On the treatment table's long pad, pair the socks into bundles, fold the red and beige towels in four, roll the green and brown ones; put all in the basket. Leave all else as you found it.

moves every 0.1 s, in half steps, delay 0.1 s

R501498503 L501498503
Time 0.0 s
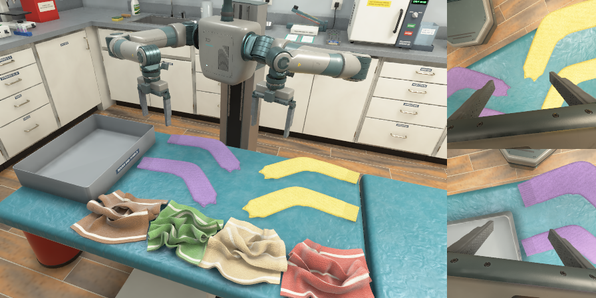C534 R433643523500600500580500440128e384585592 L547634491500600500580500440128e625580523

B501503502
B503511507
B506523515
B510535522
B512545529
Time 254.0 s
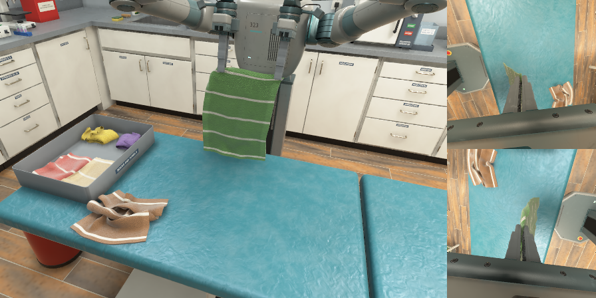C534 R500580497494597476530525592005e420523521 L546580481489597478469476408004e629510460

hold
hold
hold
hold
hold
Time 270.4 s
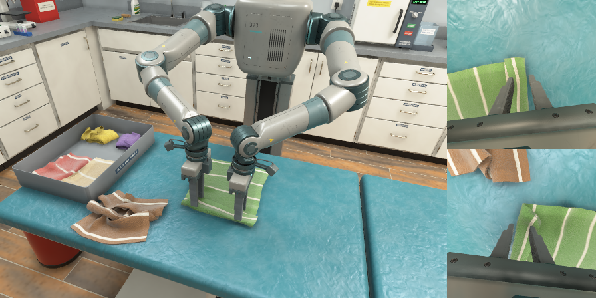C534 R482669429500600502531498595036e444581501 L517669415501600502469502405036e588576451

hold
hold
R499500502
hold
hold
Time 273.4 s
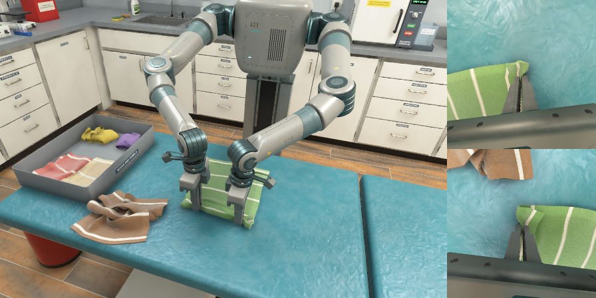C534 R482674429502600505531495595007e446584500 L516674415501600505468505405006e585580453

hold
hold
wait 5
R502502504493500503500 L502498504492500502500e510488495
R501494506484500506500 L503490507482500505500
R502484508472500510500e452482519 L503480509471500508500
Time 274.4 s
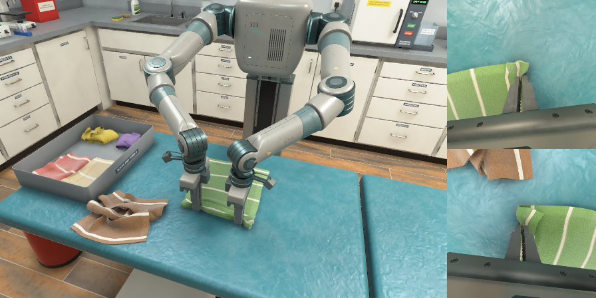C534 R482674429501600503531497595005e445584501 L516674414501600504468504405005e587578452

R502478511464500512500e439476527 L505474515464500512500
R503476514458500513500 L505472518458500513500
R505478515455500514500 L507474522457500515500
R506480516455500514500 L506478523456500517500
R507484519455498514500 L505482525456500517500
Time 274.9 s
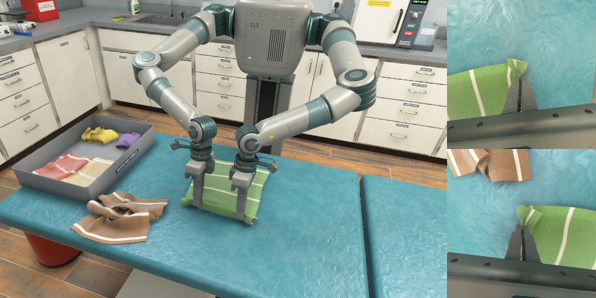C534 R482671430492598481531520593005e435580506 L517670416494598481469480407005e598573449

R507490519454498513500 L505488525454500516500
R507494519454498513500 L505492525455500514500
R506496516454500513500 L507498526455502514500
R508498517455500514500 L506500523454502516500
R508500517452500514500e499548521 L508504524454500516500e512554510
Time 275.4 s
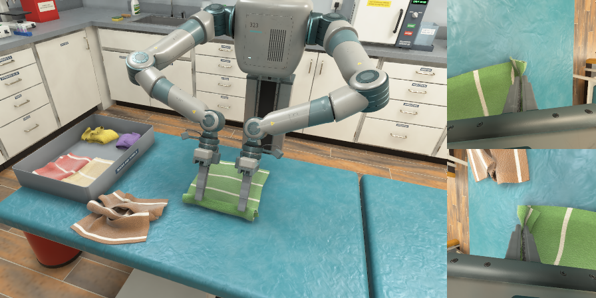C534 R483669433484586452526550582005e428583512 L518668421485587452473450418005e606574449

R507500519452500514500 L506502523454500516500e505562515
R507502519452500514500 L505506525454500516500e501566517
R507504519455500514500 L505506525454500516500e494570520
R507504514459500512500 L505506522458500513500
R506504513466500512500 L504504519466500512500
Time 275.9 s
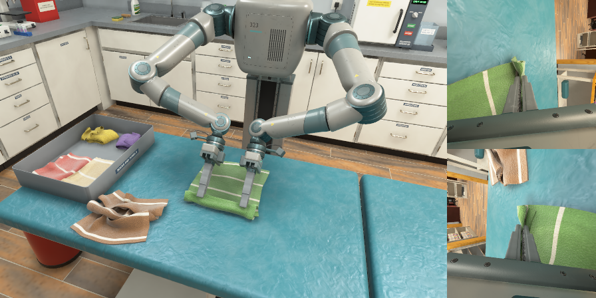C534 R484670437476566429520575563005e428594516 L520670425476566429479425437005e608586452

R505502510477500506500 L501502513478500507500
hold
R501498503494500501500
L502498501497500501500
hold
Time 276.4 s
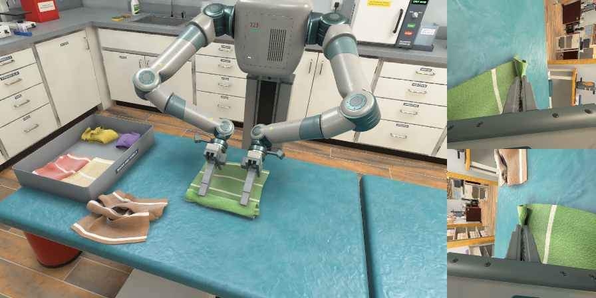C534 R485671438473553420517585550005e430600518 L520671428473554420483416449005e607593454

hold
hold
R500486500497500501500 L501490503497500501500
R500474500496500502500 L501482503
R500464500493500503500 L502474501494500501500
R500462500493500503500 L500474500493500503500
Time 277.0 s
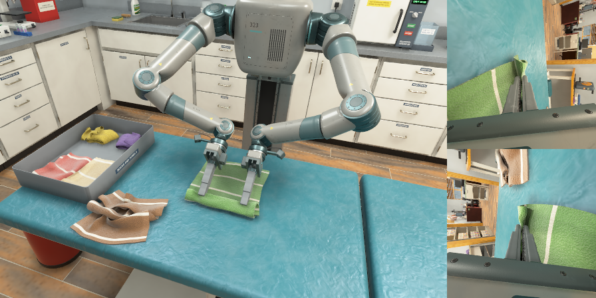C534 R485670438473552419516585550005e430600518 L521670428473553419483415450005e607593454

R500472500 L500480500
hold
hold
hold
hold
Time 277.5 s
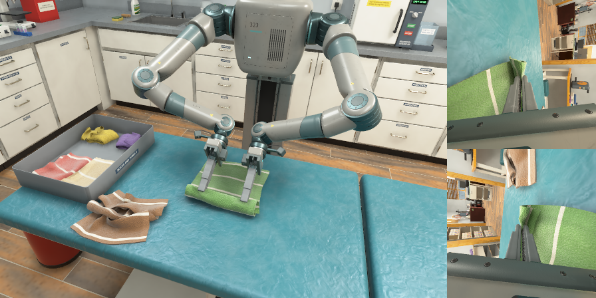C534 R485665438472550418515587548005e429599518 L520666427472550418485414452005e608592454

R501502506 L501500506
R503506509 L503502509
R505510518 L506504513
R508510524 L506506516
R509510530e503510502 L505506518
R509510530 L504508519
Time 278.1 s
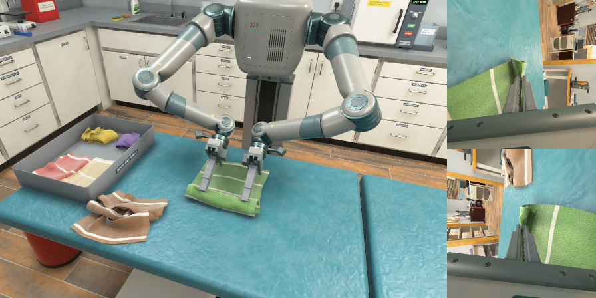C534 R486667441472550418515587548005e429601519 L521668430472550418485414452005e608593454

R507514522500500500500 L505512515501500498500
R504518512503500499500 L503514509e494502501
R500518500506500499500 L502512501504500498500
R497514491506500499500 L498510496506500499500
R497508491 L499504494
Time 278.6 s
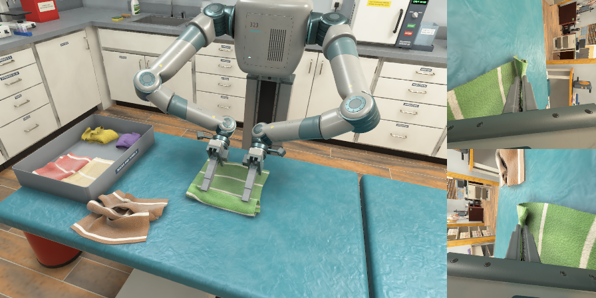C534 R486670443473552419516586549005e430602519 L522670431473552419484415451005e607594455

hold
hold
hold
hold
R500498500500500500510 L501498503500500500510
hold
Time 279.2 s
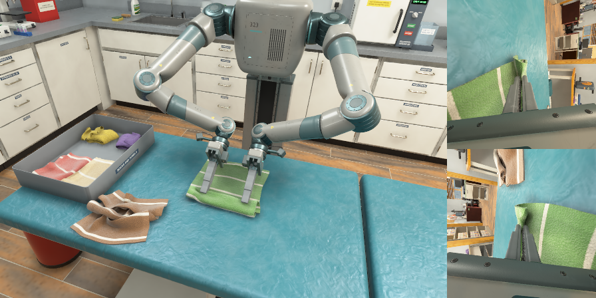C534 R486671442473553419516585550005e430602519 L521671430473553420483415450006e608594454

hold
hold
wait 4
R502498511 L503498509
R507498522501500498500 L506498520
R512496536504500498500 L512496534504500498500
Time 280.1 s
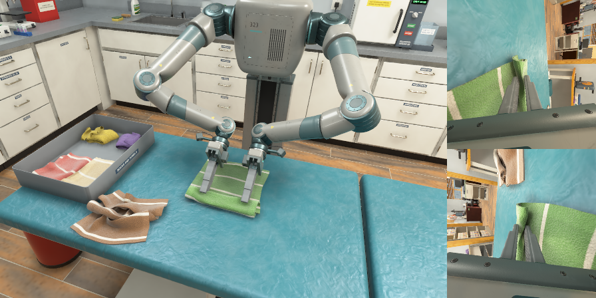C534 R486671443473553419516585550015e430602519 L522671431473553420483415449015e608594455

R514490545509500497500 L513490542509500497500
R513484539515500495500 L513484535515500495500
R509478530519500496500 L509478527519500493500
R505472518523500494500e487460487 L504472517522500493500
R503468509524500492500e486452484 L502470511524500492500e506448483
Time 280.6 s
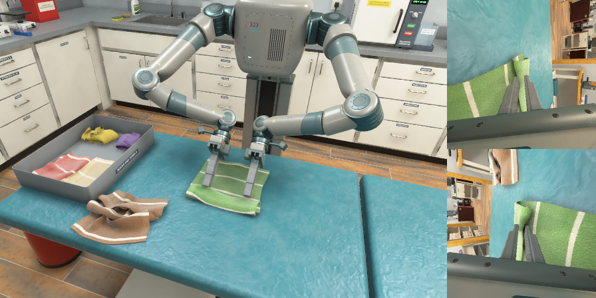C534 R488669449474560424518580557015e429601520 L524668437475560424481420443015e609592454

R501470506522500493500 L501468506522500493500
R502474504519500493500 L502474504519500493500
R501482503 L501482503512500496500
hold
hold
